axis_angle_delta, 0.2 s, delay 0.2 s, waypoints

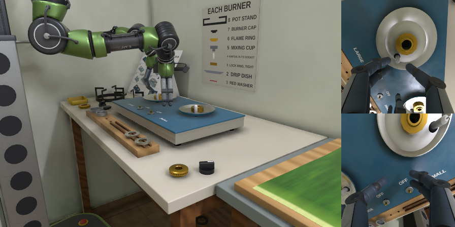R 361 -297 922, -1 1 -100, -64 -77 0, 48, tips 0 -33 145, 12 32 147, -12 32 146. L 435 -159 940, 0 0 -100, 86 -50 0, 31, tips 0 25 146, 12 -24 147, -12 -23 147. Base. Camera -264 -991 1131, 65 71 -27, 73 -69 -3

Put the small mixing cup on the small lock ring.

right position: -0.4 4.8 0.4; rotation: -0.52 -0.85 0.12 0.1; gripper: 4.8; thumb: 0.0 0.0 0.0; index: 0.0 0.0 0.0; middle: 0.0 0.0 0.0
left position: -0.9 4.5 1.8; rotation: 0.27 -0.72 -0.64 0.4; gripper: 6.1; thumb: 0.0 1.5 0.0; index: 0.0 -1.4 0.0; middle: 0.0 -1.4 0.0
base: 0.0 0.0 0.0
